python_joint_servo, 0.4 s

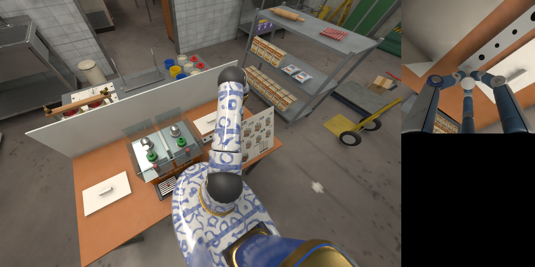R joints 34 59 -21 82 23 48 -83, 414 -382 108, -6 5 -100, 94 35 -4, 9, tips 0 -14 146, 11 6 146, -10 6 146. Torso joints 587. Base. Camera 1 116 878, 47 -27 -84, -49 -87 0
arm.servo_j([0.589, 1.032, -0.358, 1.433, 0.406, 0.833, -1.441])
arm.gripper.move(0.009)
arm.move_thumb(0.000, -0.014, 0.146)
arm.move_index(0.011, 0.006, 0.146)
arm.move_middle(-0.010, 0.006, 0.146)
torso.move(0.587)
base.move(0.000, 0.000, 0.000)

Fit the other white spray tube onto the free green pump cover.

arm.servo_j([0.510, 0.826, -0.401, 1.546, 0.334, 0.936, -1.392])
arm.gripper.move(0.000)
arm.move_thumb(0.000, -0.006, 0.143)
arm.move_index(0.001, 0.001, 0.141)
arm.move_middle(0.000, 0.000, 0.141)
